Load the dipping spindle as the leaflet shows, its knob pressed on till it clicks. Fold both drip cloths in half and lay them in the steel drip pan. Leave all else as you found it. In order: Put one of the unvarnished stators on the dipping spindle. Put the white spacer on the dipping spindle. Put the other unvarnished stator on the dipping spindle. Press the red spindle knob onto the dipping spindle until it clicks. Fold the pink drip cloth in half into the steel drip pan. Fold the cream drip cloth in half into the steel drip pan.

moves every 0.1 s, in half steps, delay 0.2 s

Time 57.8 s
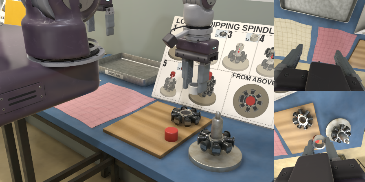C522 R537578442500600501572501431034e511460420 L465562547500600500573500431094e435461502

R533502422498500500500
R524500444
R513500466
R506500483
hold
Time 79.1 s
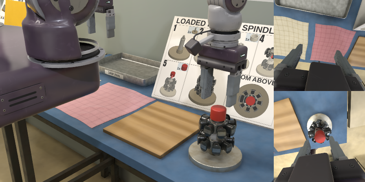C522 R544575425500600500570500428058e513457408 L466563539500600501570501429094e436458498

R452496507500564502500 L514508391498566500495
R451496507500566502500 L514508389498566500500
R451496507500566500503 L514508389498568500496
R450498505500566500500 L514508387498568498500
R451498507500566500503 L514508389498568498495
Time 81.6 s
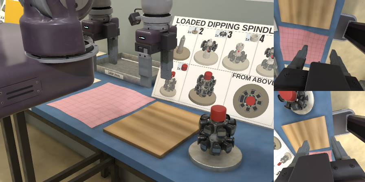C522 R507570443500600500431500428063e486448427 L472570477500600500431500428066e441450475

B526559498
B526559498
B525557498
B522552499
B519544499
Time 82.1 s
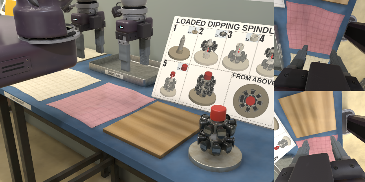C522 R494570474500600500430500429063e474448458 L460570508500600500430500429066e428450506

B516536499
B512526499
B507515500
hold
hold
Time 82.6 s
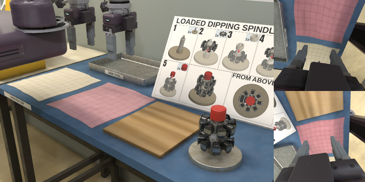C522 R486570494500600500430500429063e466448475 L451570528500600500430500429066e421450524

hold
hold
hold
R496510503 L496510503
R496524501 L496524499
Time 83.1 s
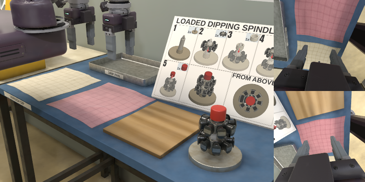C522 R486570494500600500430500429063e466448475 L451570528500600500430500429066e421450524

R496546499 L497546496
R496566499 L497568496
R494580499 L495582497
R492586499 L495586497
R492590499 L495588495500502498500
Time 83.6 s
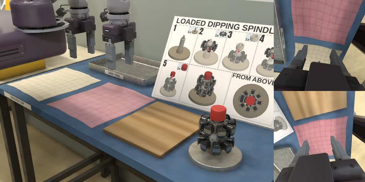C522 R485582494500600500430500429063e474459483 L451582528500600500430500429066e431461525

R492586499502502500500 L493586495
R494574499 L493574495
R496560499 L495560497
R496546499500500498500 L496546499
R496534499 L498534500
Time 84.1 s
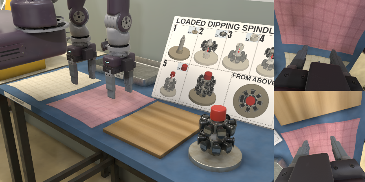C522 R484605494499600500429499429063e483479492 L451605527500600500429500429066e441480525

R498522500 L498522500
R498512500 L496514499
R498508500 L498508500
R498508500 L498508500
R498508498 L498508500
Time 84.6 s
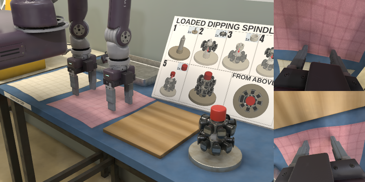C522 R484613494500600499429500429063e484486494 L450613527500600500429500429066e443487525

R498508498 L498508498
R498506500 L498508500
R498506500 L498508500500500500497
Re450510451 L498510498500500500496e479512497
Re450510451 Le479512497
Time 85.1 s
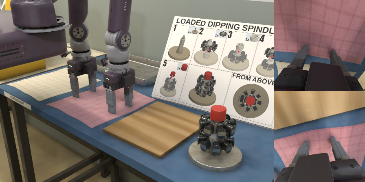C522 R484615494500600500429500429063e485488494 L450614527500600500429500429066e443488526

Re450508451
Re450508451 L496508499498502500503
Re450508451
Re450508451 L498510500500500500500e500510500
Re450508451
